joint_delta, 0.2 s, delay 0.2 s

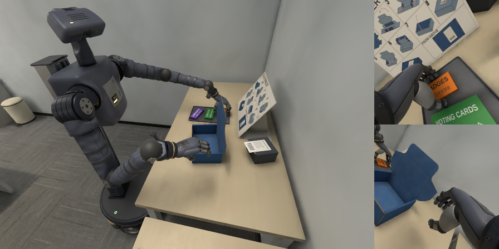R joints 10 13 19 125 45 -79 -24, 524 -266 194, 43 19 -88, 80 37 47, 42, tips 14 18 124, 21 75 125, 4 75 125, -13 75 122, -27 77 109. L joints 60 36 -67 58 62 -44 8, 708 278 28, 0 -1 -100, -97 23 0, 66, tips 15 -7 124, 21 -88 125, 4 -87 125, -12 -88 122, -27 -89 109. Torso joints 662. Base. Camera 513 -735 721, -5 79 -62, 100 2 -6

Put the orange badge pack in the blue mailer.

R500500500500500500500499t500500500i499501500m500500500 L493494501488499511494500t500500500i500500500m501501500r500501500l500501500 B500500500
